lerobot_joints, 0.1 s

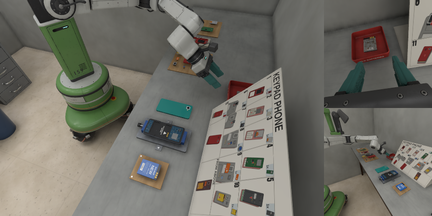R joints -86 82 90 96 -43 -58 124, 852 391 102, 62 43 -65, 57 -82 -1, 61. Torso joints 341. Base. Camera 1178 -112 618, -52 35 -78, 59 81 -2
{"j1.pos": -86.3, "j2.pos": 82.3, "j3.pos": 90.3, "j4.pos": 96.3, "j5.pos": -42.9, "j6.pos": -57.8, "j7.pos": 123.9, "grip.pos": 65, "t1.pos": 341.1, "forward.pos": 0.0, "left.pos": 0.0, "turn_left.pos": 0.0}

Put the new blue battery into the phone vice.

{"j1.pos": -87.9, "j2.pos": 81.5, "j3.pos": 90.7, "j4.pos": 107.9, "j5.pos": -38.2, "j6.pos": -65.2, "j7.pos": 116.3, "grip.pos": 65, "t1.pos": 341.1, "forward.pos": 0.0, "left.pos": 0.3, "turn_left.pos": 0.0}
